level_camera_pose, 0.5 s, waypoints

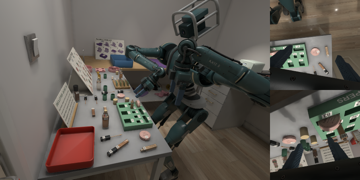R 54 414 809, -67 73 -15, 17 -5 -98, 63. L 207 267 538, 0 100 0, -4 0 -100, 110. Base. Camera 1305, 5 43 90, 99 -11 0
R513603452433573485517495402063 L552567385500600500496500400110 B500500500

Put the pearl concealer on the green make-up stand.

R497600487469595502470492405023
